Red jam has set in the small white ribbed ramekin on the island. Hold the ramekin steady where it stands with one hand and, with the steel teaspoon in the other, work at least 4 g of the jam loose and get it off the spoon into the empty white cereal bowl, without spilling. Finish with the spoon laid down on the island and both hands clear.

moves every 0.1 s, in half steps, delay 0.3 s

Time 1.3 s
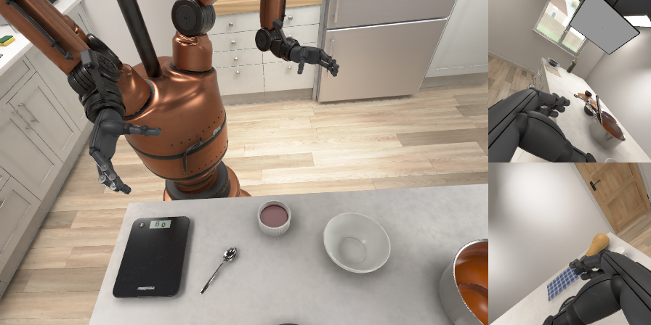C548 R449574325588513454452528417081t513490603i518589604m503590605r489590602e375510397 L537605427508512401400496491081t513510603i518411604m503411605r489410602e508529490

hold
R500504500 L500504500
R500514500e500514500 L500514500e500514500
R500526500e499530502 L500526500e497528501
R500538500e499540502 L500538500e500538500
R499548502e504542495 L499548502e505548498
R499552502e505544493 L500552500e508552497
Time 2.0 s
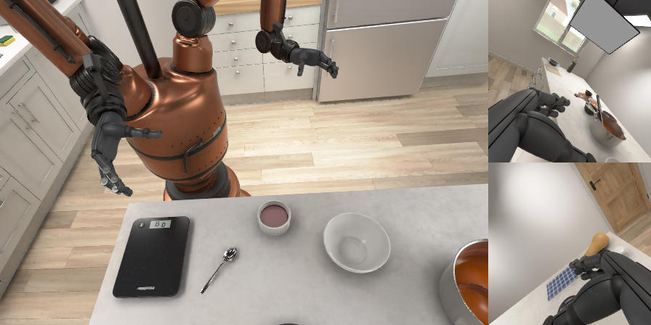C548 R449577325588513454452528417081t513490603i518589604m503590605r489590602e376513397 L537608427508512401400496491081t513510603i518411604m503411605r489410602e508532490

R498544499e501542498 L502544501e503544499
R500538500e500540500 L500538500e499538502
R500536500e500540500 L497538501e500538500
R500538500e500540500 L499540502e500540500
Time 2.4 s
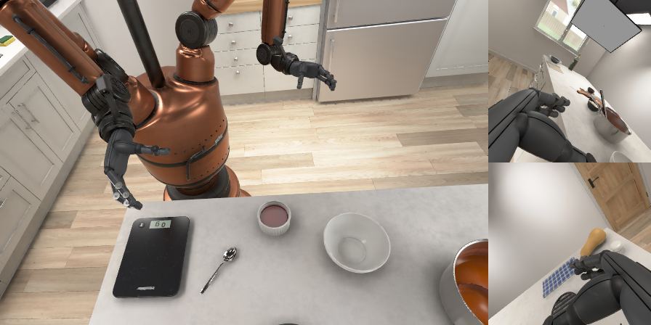C548 R449588325588513454452528417081t513490603i518589604m503590605r489590602e376522396 L538619427509512401400496491081t513510603i518411604m503411605r489410602e509543489

R500542500e501540498 L500540500e500542500
R500540500e500540500 L500538500e500540500
R500538500e499540502 L500538500e498538499
R500538500e499540502 L500540500e500540500
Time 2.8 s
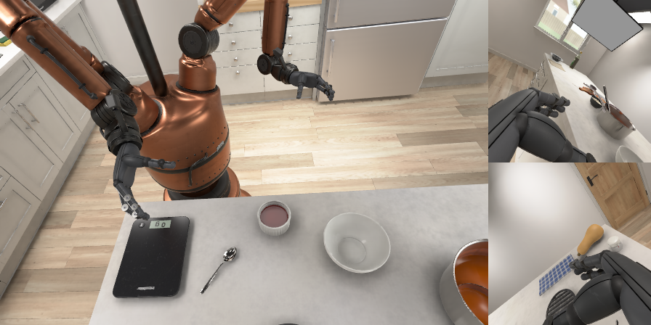C548 R449597325588513454452528417081t513490603i518589604m503590605r489590602e377531396 L538628427509512401400496491081t513510603i518411604m503411605r489410602e509552489

R500540500e500540500 L500540500e500540500
R500532500e496538505 L500532500e495534502
R497520501e492532510 L500520500e487522505
R497506501
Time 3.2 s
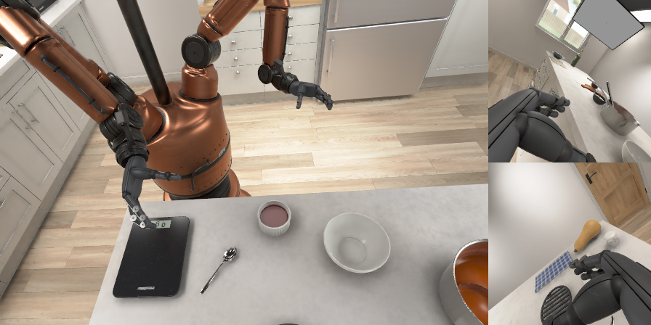C548 R449606325588513454452528417081t513490603i518589604m503590605r489590602e377540396 L538637427508512401400496491081t513510603i518411604m503411605r489410602e509561489

hold
hold
L500502500
hold
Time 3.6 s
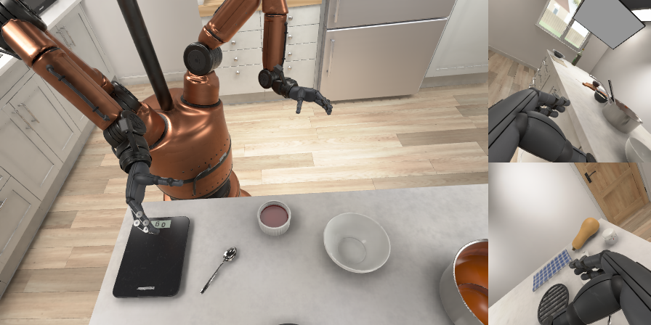C548 R449608325588513454452528417081t513490603i518589604m503590605r489590602e375544397 L537639427508512401400496491081t513510603i518411604m503411605r489410602e508563490

hold
Ri499500500m500492500r500497501
Ri497500500m500471494r500480499
Ri496500500m501453476r501451484
Ri496500500m502458464r502449462
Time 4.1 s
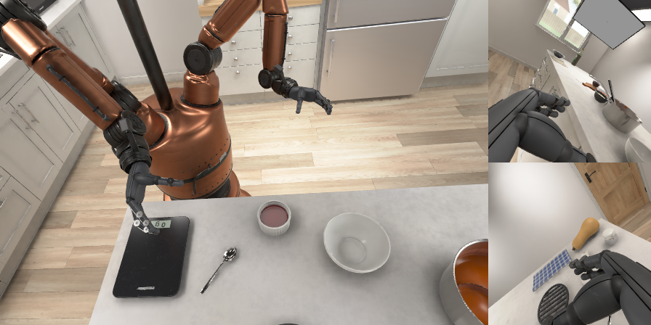C548 R449608325588513454452528417081t513490603i518589604m503588605r489589602e375544397 L537639427509512401400496491081t513510603i518411604m503411605r489410602e508563490

Rm502477467r502467457
hold
Rm500498493r500499487
Rm500499495r500501495
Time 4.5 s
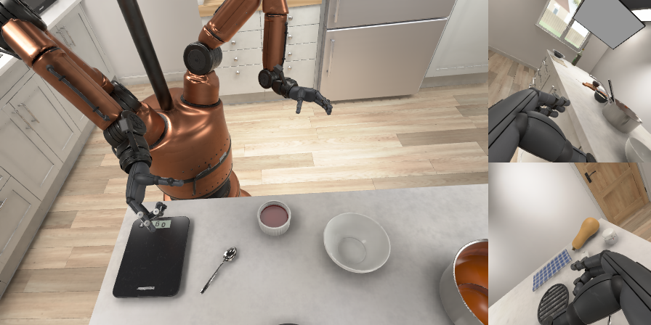C548 R449608325588513454452528417061t513490603i513588604m505538572r491534569e375544397 L537639427509512401400496491081t513510603i518411604m503411605r489410602e508563490

R502504501504502502500t500507501i500494500
R505514498511510505500t500511498i500488494
R509526495521520511500t500512494i500488492
R514536493531528515500t500512488i500488487
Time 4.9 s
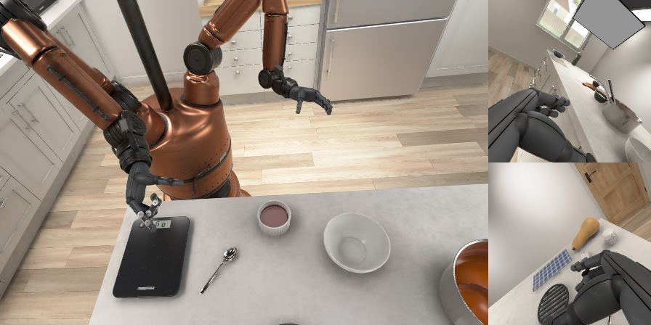C548 R449608325588514454452528417058t513491604i513586605m505536563r491534556e376544397 L537639427509512401400496491081t513510603i518411604m503411605r489410602e508563490

R516544492536534517500t500511488i500490491
R517546490540536519500t501512492i501490495
R517546490543536518500t501511497i501491499
R517548490541536517500t501510499i501489500
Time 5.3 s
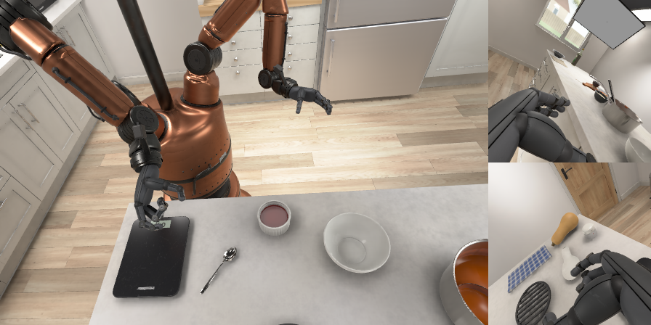C548 R451617323575533442434538436032t513507594i513568593m505536562r491534556e382545393 L537639427509512401400496491081t513510603i518411604m503411605r489410602e508563490

R517548490541536517500t500505499i500498499
R515548489541536515500t499496500i500500499
R516548487543536511500t500505500i500497500
R516548487544534509500t500501499i501492498m500500499r500500499
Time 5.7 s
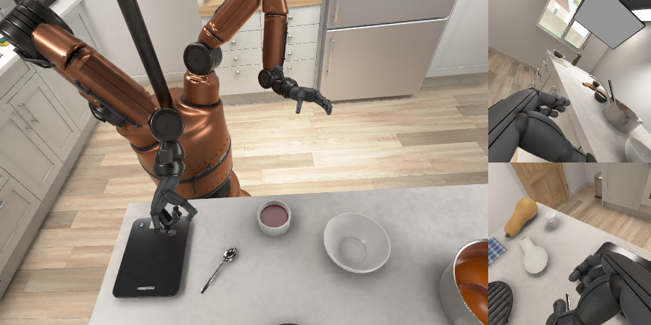C548 R455628321552560440415543470015t514519591i514558592m505536562r491534556e396549386 L537639427509512401400496491081t513510603i518411604m503411605r489410602e508563490

R516550487543534507500t500496500i500499501r500499500
R516550487543536507500t501502500i500499501m500500501
R515550485543536507500i500501501m500500501
R513550484541534506500t501504500
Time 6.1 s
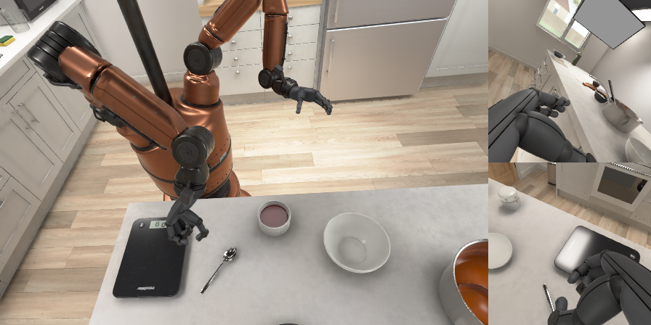C548 R458640318532582452409540507013t514519590i515554590m505536561r491534555e409560376 L538639427509512401400496491081t513510603i518411604m503411605r489410602e508563490

R512556486539532505500t500503500
R508566490533528503500t500504498i501494498m500500499r500501499
R504570495526522500500t500499500i500499500m500501500
R501560498520518499500t500502499i500498499e512576470
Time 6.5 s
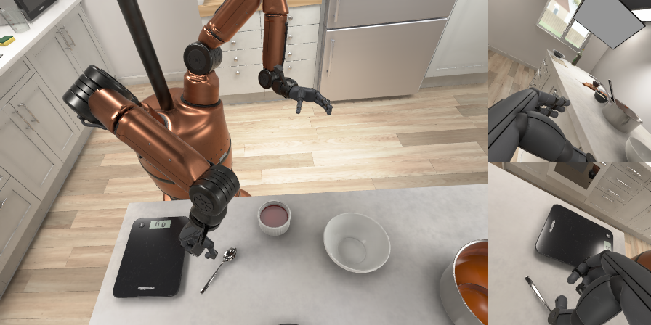C548 R460652316517595475413527542011t514522591i515555592m505536562r491533556e421579364 L538639427509512401400496491081t513510603i518411604m503411605r489410602e508563490

R499544497515512500500t500500501i499503501m500500501r500500501e503562477
R499522497506506500500e501534487
Re501508498
hold
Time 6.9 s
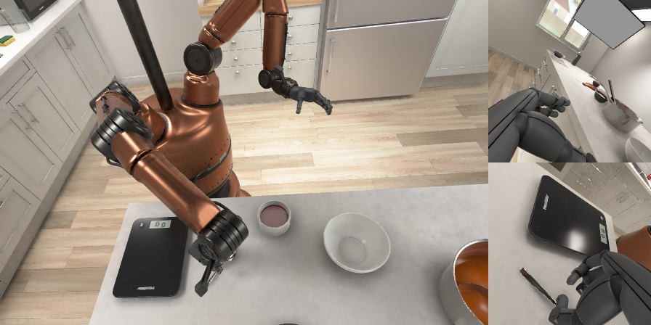C548 R461665316514598489420518558008t514524590i515553591m505537562r491534555e424596358 L537639427509512401400496491081t513510603i518411604m503411605r489410602e508563490

hold
hold
R499520497
R500538496
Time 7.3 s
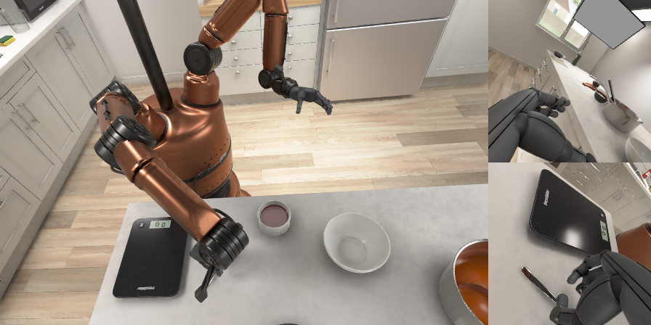C548 R461666316514598489421518558009t514524591i514555592m505536563r491534556e424597358 L538639427509512401400496491081t513510603i518411604m503411605r489410602e508563490

R502540496
R501528498500498500500
R500522500
R500518500
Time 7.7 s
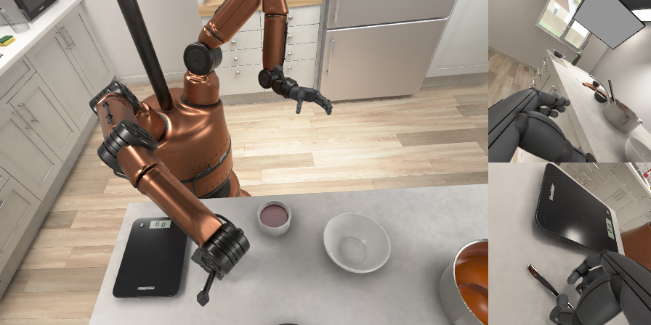C548 R461672315514598489421518558009t514524591i514555592m505536563r491534556e425601357 L538639427508512401400496491081t513510603i518411604m503411605r489410602e508563490

R500512500
hold
hold
R501500498
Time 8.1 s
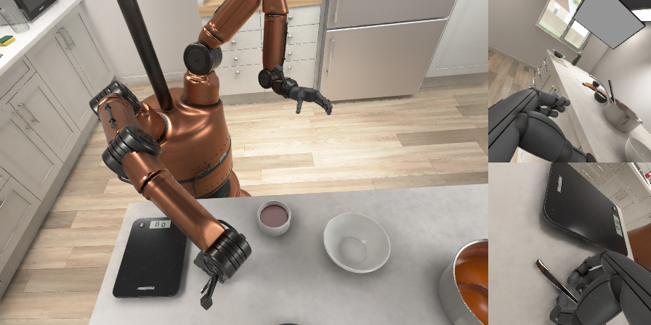C548 R461676315514598490420517558009t514524591i515554591m505536563r491534556e426603357 L537639427509512401400496491081t513510603i518411604m503411605r489410602e508563490

R504496495
R513496490i500500501
R515496489
R508498490
R497500492
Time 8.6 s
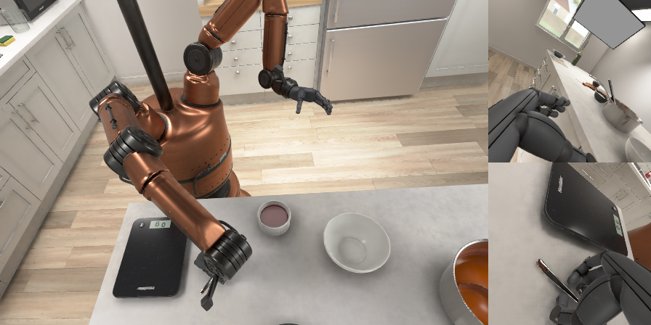C548 R462675314514598490420517558009t514524591i514555592m505536563r491534556e427605357 L537639427509512401400496491081t513510603i518411604m503411605r489410602e508563490

R481500488
R472498484
R479498489
hold
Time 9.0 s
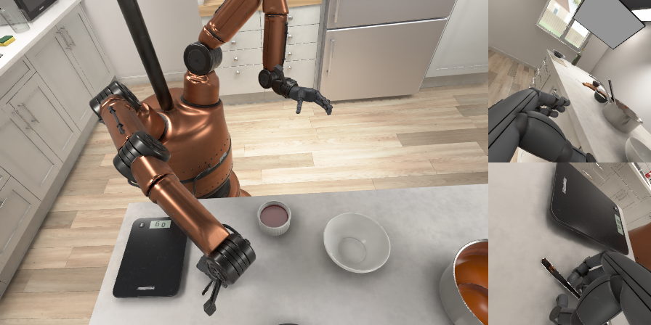C548 R462675311514598490420517558009t514524591i515555592m505536563r491534556e428608357 L538639427508512401400496491081t513510603i518411604m503411605r489410602e508563490

hold
hold
R504504502t500505500i500494500
R506506502500498500500
Ri501495500
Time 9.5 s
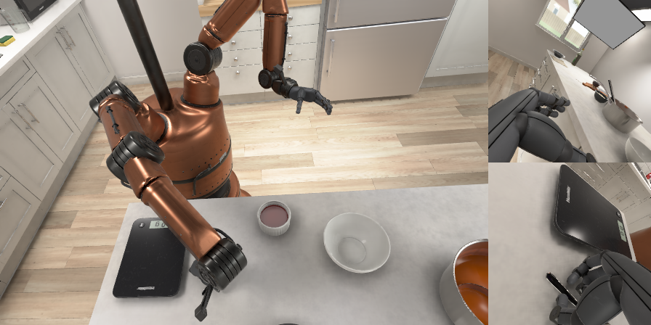C548 R459675310514598490420517558009t514524591i515555592m505536563r491534556e426607356 L538639427509512401400496491081t513510603i518411604m503411605r489410602e508563490

R502504501500498500500i501495500
Ri501495500
Rt500496499i500495500
Ri500496500
